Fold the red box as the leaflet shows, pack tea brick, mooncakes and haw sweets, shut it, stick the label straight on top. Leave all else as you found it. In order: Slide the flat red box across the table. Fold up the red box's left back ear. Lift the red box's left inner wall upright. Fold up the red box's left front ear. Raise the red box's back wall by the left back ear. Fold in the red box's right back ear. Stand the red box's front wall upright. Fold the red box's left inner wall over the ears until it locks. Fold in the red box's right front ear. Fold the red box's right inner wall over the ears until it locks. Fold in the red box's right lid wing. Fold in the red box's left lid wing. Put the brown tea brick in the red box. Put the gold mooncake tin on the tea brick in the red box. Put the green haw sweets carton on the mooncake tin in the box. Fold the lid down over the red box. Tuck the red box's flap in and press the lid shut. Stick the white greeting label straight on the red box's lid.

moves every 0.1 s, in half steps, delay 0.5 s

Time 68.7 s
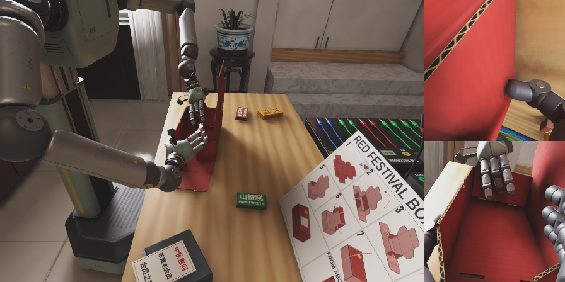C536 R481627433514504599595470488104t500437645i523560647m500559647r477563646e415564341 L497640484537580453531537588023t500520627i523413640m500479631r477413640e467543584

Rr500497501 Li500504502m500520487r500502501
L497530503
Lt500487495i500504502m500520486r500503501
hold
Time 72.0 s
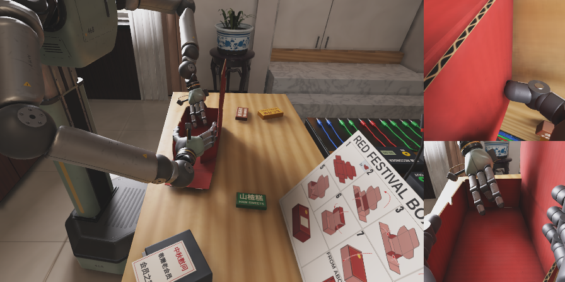C536 R489621432512503599599494488115t500432645i523566647m500564647r477563648e419564342 L497641484536582455528536589012t500518625i523422644m500488628r477423646e468543583

R507506499 Lt500497502
R510506499m500499500 L500540506
R511504498r500506498
Rr500504499 L500542506
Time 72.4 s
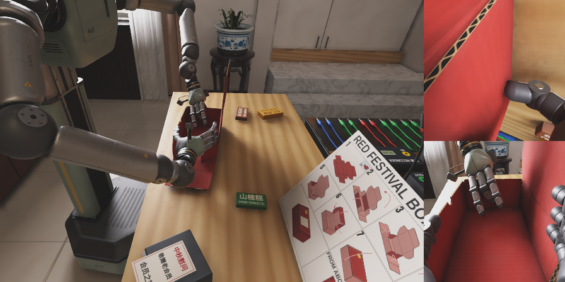C536 R489621432512503599599494488118t500432645i523566647m500568646r477567646e419564342 L497642484536582455527537589013t500519625i523422644m500487627r477423645e468543583

hold
hold
Rr500504499
R501506501r500503499 Lt500492498i500498499m500508495r500497499
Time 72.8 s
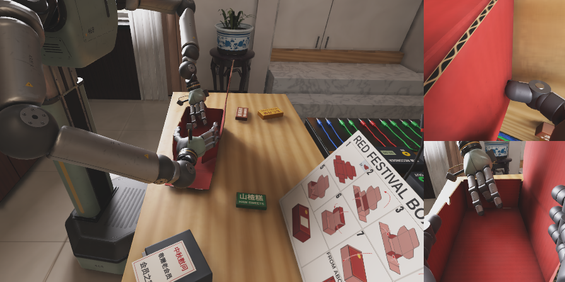C536 R490621432512503599599493488117t500432645i523566647m500567647r477569646e419564342 L497642484536582455527537589015t500519625i523422644m500486628r477423645e468543583

R494506502 L498534507t500486495i500497499m500517489r500496498
R491506502 L498530507t500484493i500499500m500519487r500498499e487518509
Rr500501499 L500526506t500481492i500501501m500522486e488514511
L500522506r500502501
Rr500499500 L500518506i500503501
